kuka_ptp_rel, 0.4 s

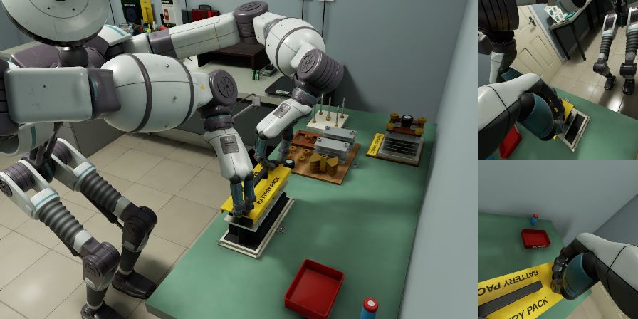R joints 155 31 -116 114 79 -94 127, 723 -109 137, 0 -1 -100, 65 -76 1, 16, tips 22 40 153, 34 76 155, 8 76 154. L joints 140 37 -103 87 137 -79 -80, 731 82 137, 0 1 -100, 56 83 1, 16, tips 21 -40 153, 34 -76 155, 9 -76 154. Torso joints 267. Base. Camera 1040 -680 674, -40 74 -54, 89 45 -5

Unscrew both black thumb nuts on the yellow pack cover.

R: PTP_REL {A1 -4.48, A2 11.83, A3 5.90, A4 5.64, A5 -10.65, A6 17.26, A7 -36.61}
R: GRIP(0.9)
L: PTP_REL {A1 8.85, A2 6.69, A3 -9.75, A4 13.58, A5 -11.33, A6 25.88, A7 39.73}
L: GRIP(0.6)
SET_torso({t1 -1.0})
